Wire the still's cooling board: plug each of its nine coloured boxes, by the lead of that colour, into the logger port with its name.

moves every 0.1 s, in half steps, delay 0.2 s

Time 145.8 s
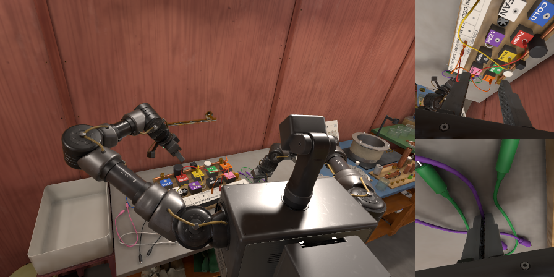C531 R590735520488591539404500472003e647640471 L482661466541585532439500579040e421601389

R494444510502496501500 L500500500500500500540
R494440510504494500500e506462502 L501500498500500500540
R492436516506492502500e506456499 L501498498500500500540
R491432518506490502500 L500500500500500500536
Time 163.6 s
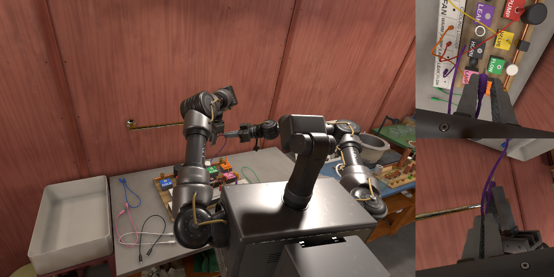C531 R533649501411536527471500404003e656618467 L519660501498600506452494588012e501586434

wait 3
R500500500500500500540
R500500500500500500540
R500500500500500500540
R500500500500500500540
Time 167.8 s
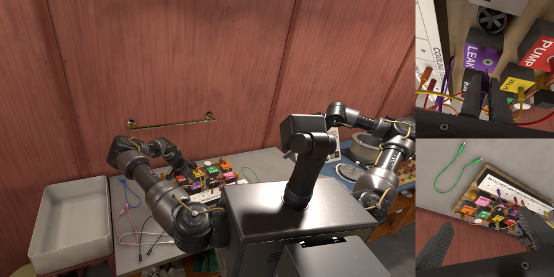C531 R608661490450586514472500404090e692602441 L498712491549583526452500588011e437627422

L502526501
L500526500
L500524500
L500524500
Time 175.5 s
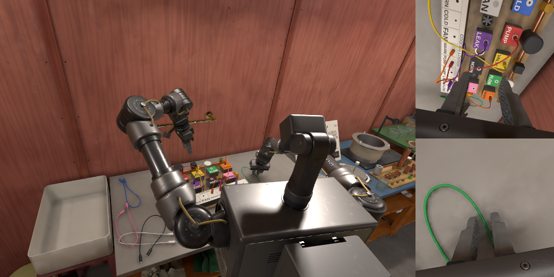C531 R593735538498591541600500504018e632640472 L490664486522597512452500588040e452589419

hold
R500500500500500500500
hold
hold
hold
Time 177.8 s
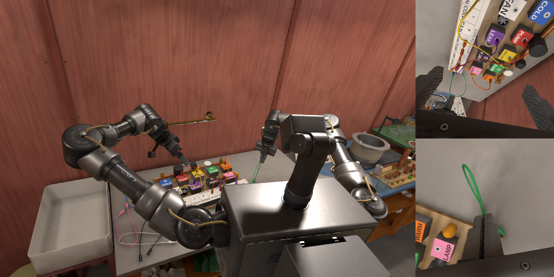C531 R593697517498599510586507450002e637613470 L482661466541585532439500579110e421601389

R497432453480534516500e532454480
R497430453481534514500e537458479
R494428456480536516500e538460477
R494426461482536517500
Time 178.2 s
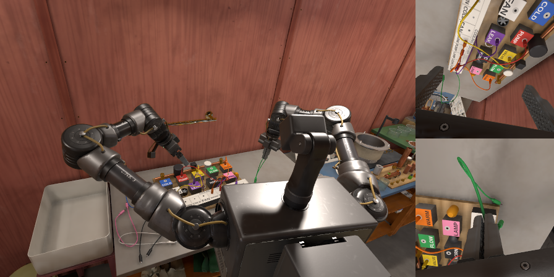C531 R592683508489599499571507430002e643602466 L482661466541585532439500579110e421601389

R495422466484536518500
R494416472485536516500e541466472
R493412477488534516500e533460471
R491406480489532514500e526458469
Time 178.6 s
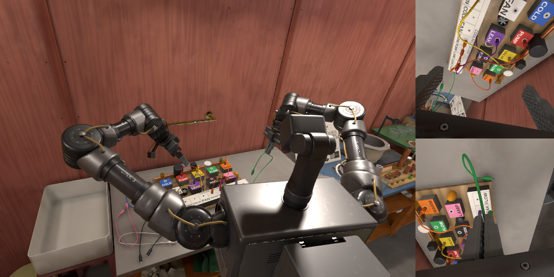C531 R591667499475596491548504412002e653594460 L482661466541585532439500579110e421601389

R489398484491530514500e519452467
R490398489493528512500e507450467 L504500500
R490394496494526510500e500450467 L534506510498502503500
R490390501496526510500e490444463 L567514521496506507500
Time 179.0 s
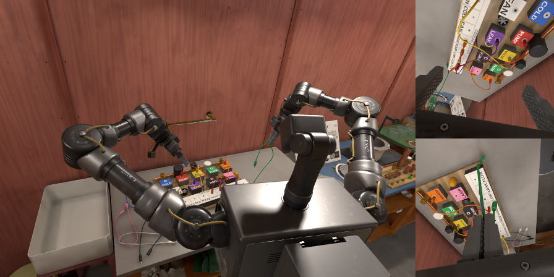C531 R589651496466593491530502405002e657588455 L482661466541585532439500579110e421601389

R487384506498528506500e475438461 L597520530494508510500e563468584
R484384507500530504500e463434458 L610524536494508510500e577470596
R476394504499530502500e450438459 L614522536494508510500e589472599
R469406504500530500500e442446464 L612524535494508510500e597478597
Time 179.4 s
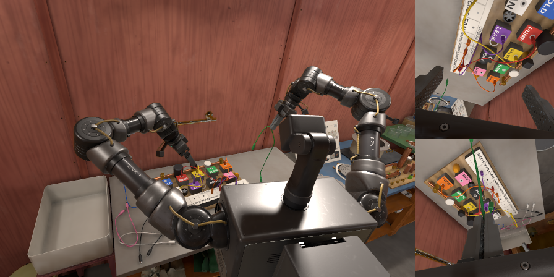C531 R587629496459591495512500401002e655577448 L492663469539587529441500581110e428598399

R466420505499530497500e438456468 L611522534494508510500
R465426506499532497500e434458470 L612522535494508510500
R464432508499534497500e430462468 L615522535493508512500
R463438510501536498500e427470470 L614522534493508512500
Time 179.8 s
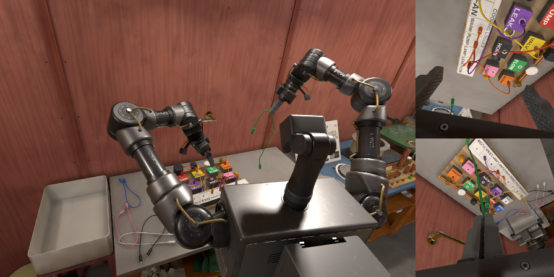C531 R582610497458591503492500400002e644566441 L514667476534591523446499584110e446593417

R460450508501536498500e428480476 L613520538494508510500
R461464506501534498500e439486480 L610516543496506507500
R465478506498528499500e453490485 L603510546
R470484507498524499500 L599504549499502502500
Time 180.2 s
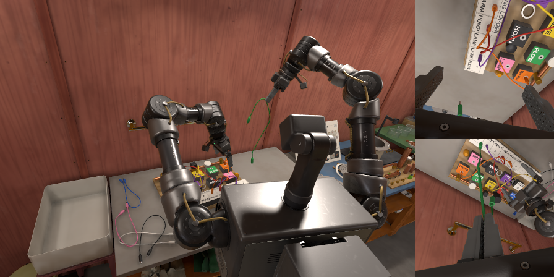C531 R575598498462591512469500405002e630560435 L537672483528595516450500587110e471592432

R475488506500522500500 L580500541
R477490502501520498500 L562500532
R480492502501516498500 L545500526
R483492501501512498500 L540498523
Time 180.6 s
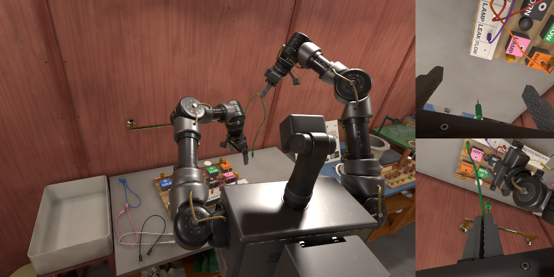C531 R568595500465592518452499412002e621558433 L556673492526596514452501588110e493594438

R490496501500508500500 L538498522
L538500522
L538500522
L537500521
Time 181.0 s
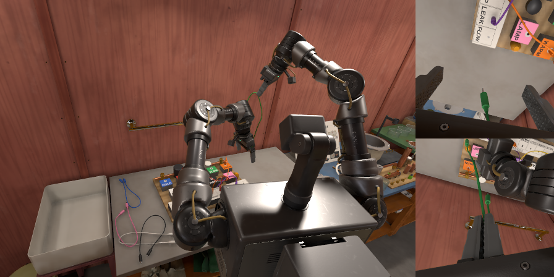C531 R565593500468592522445500417002e616558432 L564673497526595514452500588110e504597440

L525500513
hold
hold
hold
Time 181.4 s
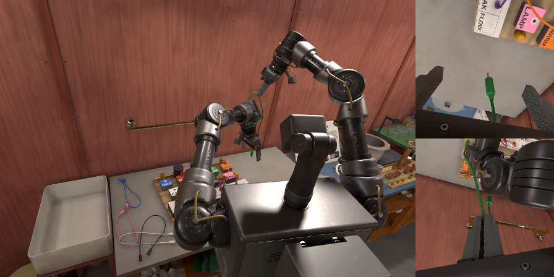C531 R566593500467592522444500417002e616558432 L571673500526596514452500588110e513599440

hold
hold
hold
hold
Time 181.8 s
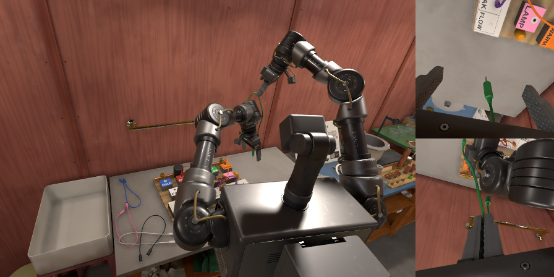C531 R565593500468592522444500417002e616558432 L571673500526595514452500588110e513599440

hold
hold
hold
L506502506505500492460
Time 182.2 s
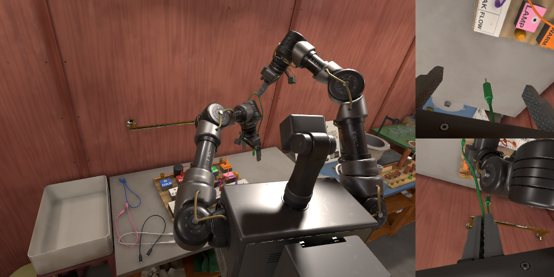C531 R565593500468592522444500417002e616558432 L571673500526595514452500588110e513599440

L511504512511500483460
L514506519513500475460
L514506519513500475460
L513506517512500477468
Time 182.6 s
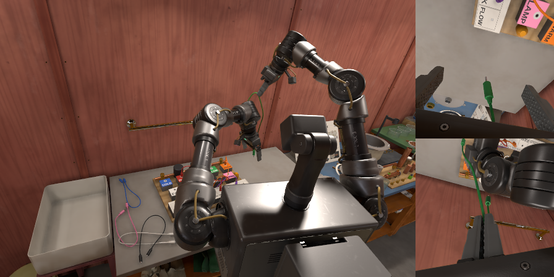C531 R566593500467592522444500417002e616558432 L572674502531594517452500588102e509600441

L513504513511500483500e464518505
L509502508506500490500e476510501
Le491502499
hold
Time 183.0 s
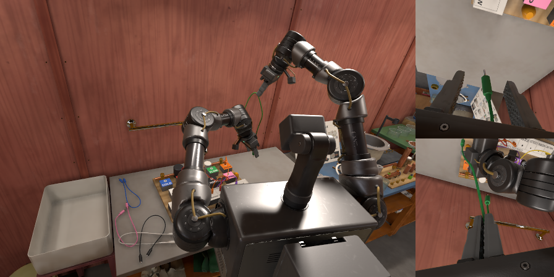C531 R565594500468592522444500417002e616558432 L575675505544586524452500588055e500605443

hold
hold
L500498500500500500460
L500498500500500500460
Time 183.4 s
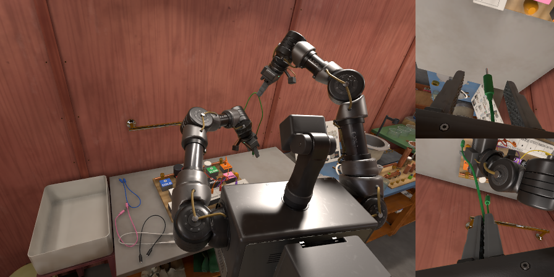C531 R565593500468592522444500417002e616558432 L575675505546585525452500588055e499606443

L500500500500500500460
L501500498500500500461
hold
hold
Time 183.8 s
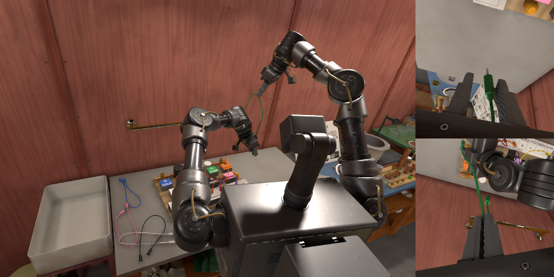C531 R565593500468592522444500417002e616558432 L575675505546585525452500588024e499606443

hold
hold
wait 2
R501536498e543506518 L482520487501500498500
R502572497e580518538 L469542474503500495500
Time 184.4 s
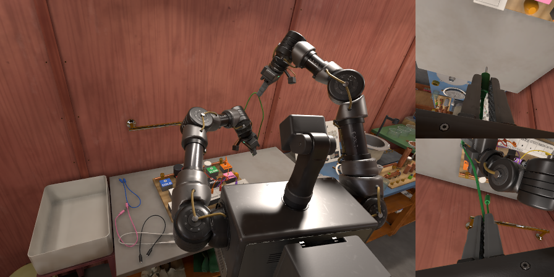C531 R565593500468592522444500417002e616558432 L575675505546585525452500588011e499606443

R503602495e601534554 L462568467502500494500
R503608495e589544554 L470580472502500494500
R503616495e575550554 L478594482
R503616495 L488598490
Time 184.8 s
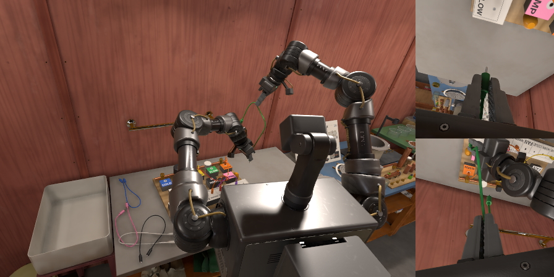C531 R566610499468592522444500417002e632564440 L569686500548583527452500588011e488612444

R502616497 L496598495
R501612498 L499592497
R500594500 L500576500e506548506
R500568500 L498556499e505530503
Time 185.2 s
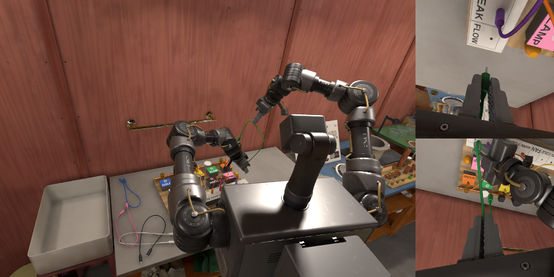C531 R566630499468592522444500417002e640572448 L568702499549583527452500588011e486622446

R499538497 L498530499e503520502
L499510497e502510501
hold
hold
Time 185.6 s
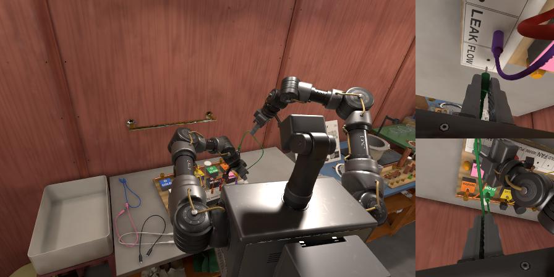C531 R566642499467592522444500417002e644580453 L568712499549583527452500588011e487629447

hold
hold
hold
L500500500
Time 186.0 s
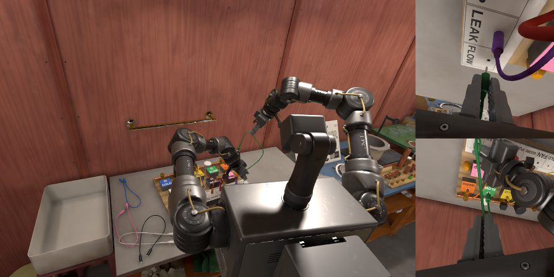C531 R566642499468592522444500417002e644580453 L568712499549583527452500588011e487630447

L500508500
L499518502
L499526502
L500528500
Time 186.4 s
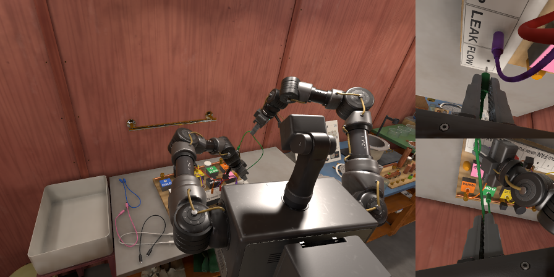C531 R566642499468592522444500417002e644580453 L568713499549583527452500588011e487630447

L501526498
L498528499
L500526500
L500526500
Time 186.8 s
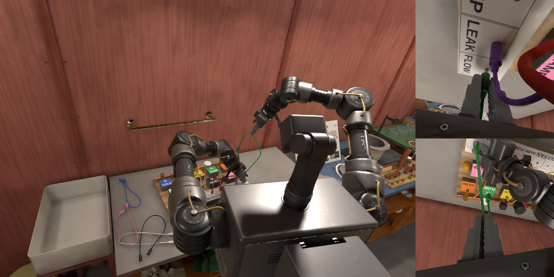C531 R566642498468592522444500417002e644580453 L568717499549583528452499587011e487633447

L500530500
L500534500
L500536500
L500536500
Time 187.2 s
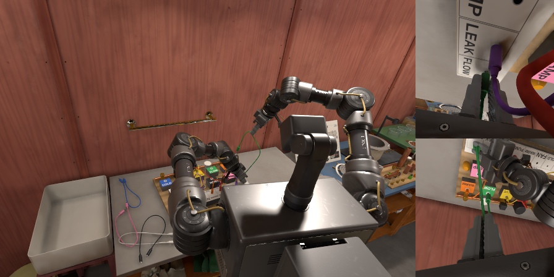C531 R566642498468592522444500417002e644580454 L568718499550582528452499587011e487635447

L502536501
L502534501
R501502506
hold
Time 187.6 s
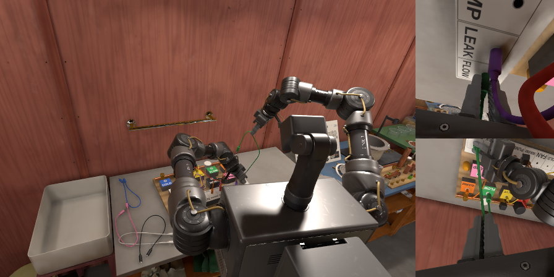C531 R566642498468592522444500417002e644580453 L568719499550582528452499588011e487636447

hold
L500520500496500502529
L500508500
L502506501
L503494502
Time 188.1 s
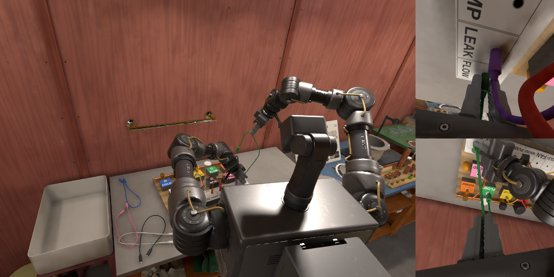C531 R566642498468592522444500417002e644580453 L568719499550582528452499587011e487636447

hold
hold
hold
hold
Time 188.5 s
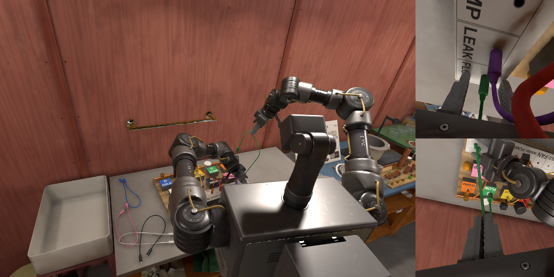C531 R566642499468592522444500417002e644580453 L568719499549583527452500588040e487636447

hold
hold
hold
hold
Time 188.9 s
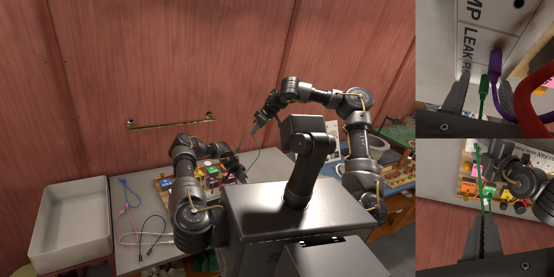C531 R566642499468592522444500417002e644580453 L568719499549583527452500587040e487636447

hold
L489466495500500500506
L479428489
L475394487502502501500e463422488
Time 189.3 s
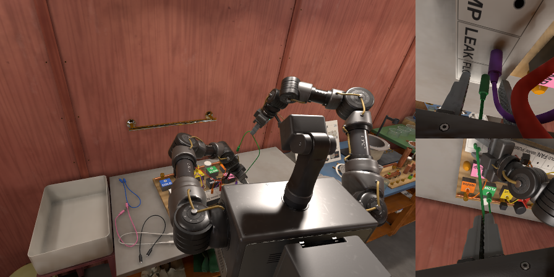C531 R566642499468592522444500417002e644580453 L568719499549583527452500588040e486635447

L480384487e474412486
L483376494499504502500e478408482
L479382499498506503500e482416479
L456398506500508504500e471428475
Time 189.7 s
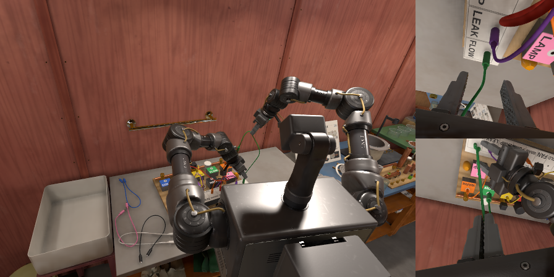C531 R566642499468592522444500417002e644580453 L564702497549583527452499588046e481623445

R496500502500498500500 L424414511500510504500e457438471
R479504508499492497500 L399432517500510504500
R458510514499482494500 L391444519500510504500
R441518522496476491500 L387450521500510507500
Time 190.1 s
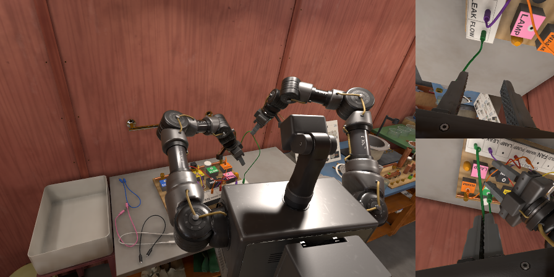C531 R566642499467592521445500416002e642580454 L553680498548584524457498590046e473606439

R434520527496472491500 L387450521500512507500
R434518527495472492500e399506503 L390448521501512506500e470462469
R443514523497474493500 L391450519500512504500
R459510517499482494500 L411448524500512507500
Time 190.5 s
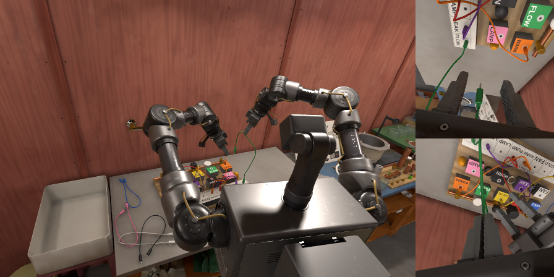C531 R557645502470594515457500410002e630581456 L534671501546586522463497593046e466601434

R469508511499486497500 L440452528499514509500
R486504508 L495468527500512507500
L536488522500508504500
R504500500500500500500 L542498512501504503500
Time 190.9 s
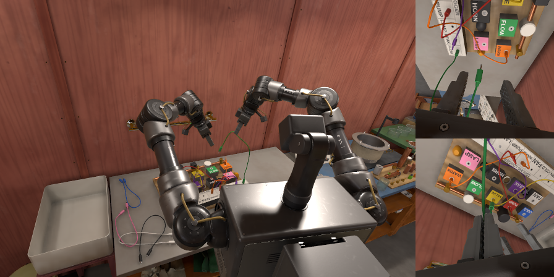C531 R546647506472595508471500404002e613583455 L515660506544588517473495596046e468594431

R501498498
hold
hold
hold
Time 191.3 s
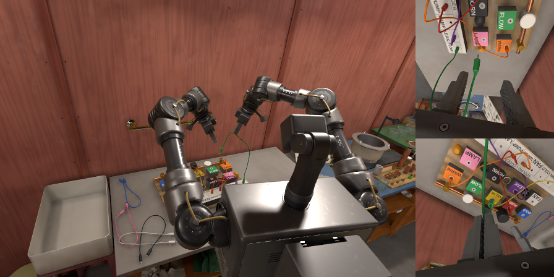C531 R547647507471595508472500404002e613583455 L522659509543589516475495597046e472594433

hold
R504500500
R504500500 L504500500
hold
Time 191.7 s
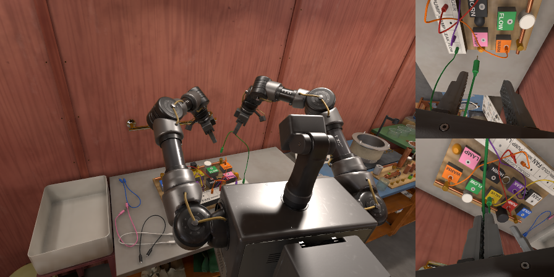C531 R546647506472596508472500404002e613583455 L521659509544589516475495597046e472594433

R502500501
hold
hold
hold
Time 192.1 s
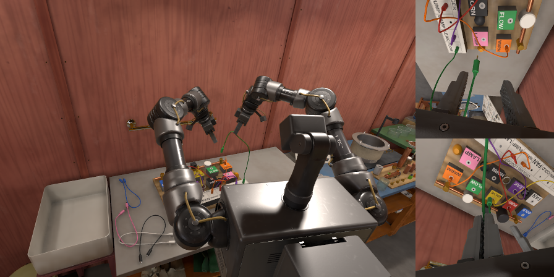C531 R547647507472596508472500404002e613583455 L522659509544589516475495597046e473594433

hold
L518522497493500507500
L536544495487500513500
L554566496485500516500
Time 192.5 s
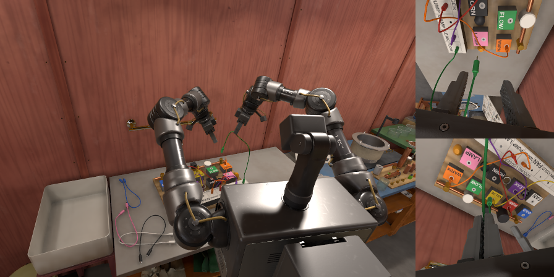C531 R547647507472595508471500404002e613583455 L522659509543589516475495597046e473594433

L554568501489500514500
L546562503492500509500
L529546502
L513526501
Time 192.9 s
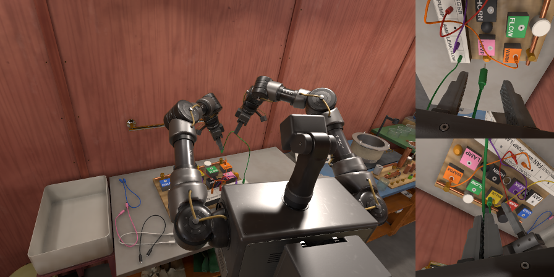C531 R548647507471595508471500404002e613583455 L531672508535594507476501597046e485598439

L504510500
L502500501
R501500498
hold
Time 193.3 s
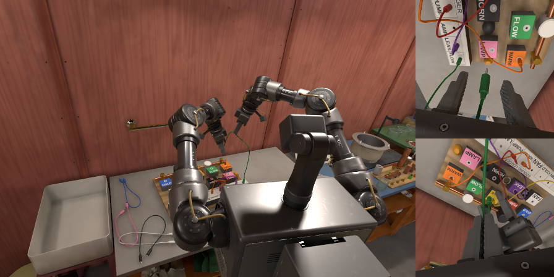C531 R547647507472596508472500404002e613583455 L534676509534594507475502597046e489602441

hold
hold
L497498498
L497498498
hold
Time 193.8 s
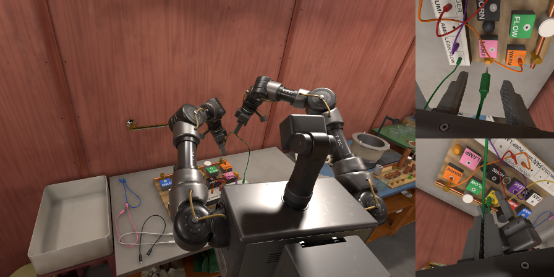C531 R547647507472595508472500404002e613583455 L534676509534594507475502597046e489602441

hold
L500500500500500500460
L500500500500500500460
L500500500500500500460
L500500500500500500468
